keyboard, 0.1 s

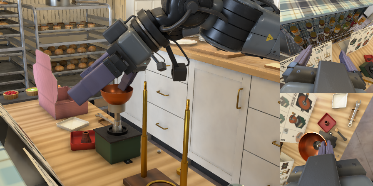R -51 333 1106, -46 89 3, 39 17 91, 6. L -88 160 541, -76 64 1, 2 0 100, 94. Base. Camera 564, 0 31 95, 100 -1 0

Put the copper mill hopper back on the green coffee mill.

R> f14 x6
